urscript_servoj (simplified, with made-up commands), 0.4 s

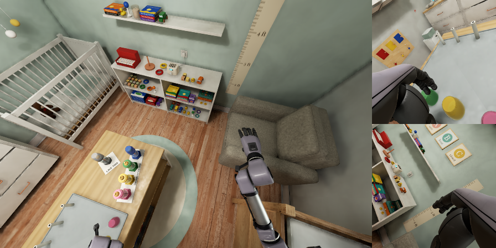R joints -25 12 128 -25 -43 17, 408 -369 1163, 42 -38 -82, 89 2 45, 96, tips 15 -12 123, 26 105 124, 5 106 125, -16 106 122, -40 102 103. L joints -45 20 101 -16 -78 132, 69 484 913, 0 0 -100, 42 -91 0, 72, tips 15 -3 124, 24 -90 126, 5 -90 125, -11 -40 66, -27 -38 59. Torso joints 784. Base. Camera 224 -12 1800, 48 -9 -87, -19 -98 0
right: servoj([-0.4361, 0.2096, 2.2347, -0.4366, -0.7575, 0.2882])
right: rq_move(0)
right: set_thumb([0.015, -0.012, 0.123])
right: set_index([0.026, 0.105, 0.124])
right: set_middle([0.005, 0.106, 0.125])
right: set_ring([-0.016, 0.106, 0.122])
right: set_little([-0.040, 0.102, 0.103])
left: servoj([-0.7771, 0.3517, 1.7686, -0.2708, -1.3698, 2.3108])
left: rq_move(64)
left: set_thumb([0.015, -0.003, 0.124])
left: set_index([0.024, -0.090, 0.126])
left: set_middle([0.005, -0.090, 0.125])
left: set_ring([-0.011, -0.040, 0.066])
left: set_little([-0.027, -0.038, 0.059])
set_torso([0.784])
set_base([0.000, 0.000, 0.0000])

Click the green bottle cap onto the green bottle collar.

right: servoj([-0.4354, 0.2081, 2.2340, -0.4392, -0.7566, 0.2877])
left: servoj([-0.8778, 0.4761, 1.5836, -0.1400, -1.1374, 2.4731])
left: rq_move(63)
left: set_index([0.025, -0.090, 0.126])
left: set_middle([0.005, -0.091, 0.125])
set_base([0.000, 0.000, 0.0001])
